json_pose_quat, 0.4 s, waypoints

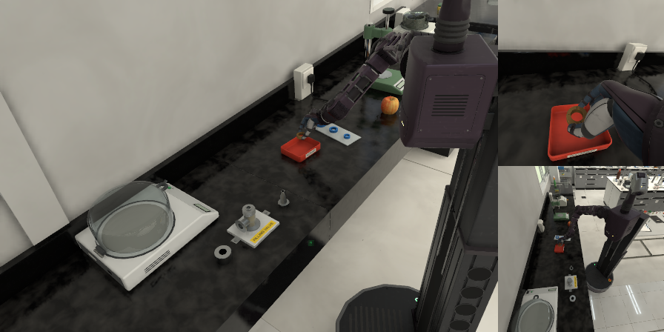R 411 -428 95, 51 21 -84, 38 -93 0, 20, tips 12 17 105, 12 60 106, 5 37 53, -9 36 47, -18 35 42. Base. Camera 282 902 970, 21 -77 -60, -98 -18 -10
{"arm": {"position": [0.411, -0.428, 0.095], "rotation": [0.055, -0.940, -0.183, -0.282], "gripper": 0.020, "thumb": [0.012, 0.017, 0.105], "index": [0.012, 0.060, 0.106], "middle": [0.005, 0.037, 0.053], "ring": [-0.009, 0.036, 0.047], "little": [-0.018, 0.035, 0.042]}, "base": [0.000, 0.000, 0.000]}

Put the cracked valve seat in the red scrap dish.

{"arm": {"position": [0.423, -0.436, 0.039], "rotation": [0.054, -0.941, -0.183, -0.281], "gripper": 0.005, "thumb": [0.013, 0.029, 0.103], "index": [0.014, 0.047, 0.103], "little": [-0.018, 0.035, 0.043]}}
